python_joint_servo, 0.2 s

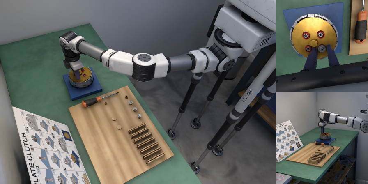R joints 6 94 98 58 82 85 113, 791 -374 105, 1 0 -100, -7 100 0, 26. Torso joints 671. Base. Camera 932 410 933, -35 -52 -78, -87 49 7
arm.servo_j([0.098, 1.646, 1.718, 1.010, 1.433, 1.482, 1.975])
arm.gripper.move(0.026)
torso.move(0.671)
base.move(0.000, 0.000, 0.000)

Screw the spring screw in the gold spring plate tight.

arm.servo_j([0.090, 1.656, 1.732, 1.023, 1.417, 1.475, 1.467])
arm.gripper.move(0.034)
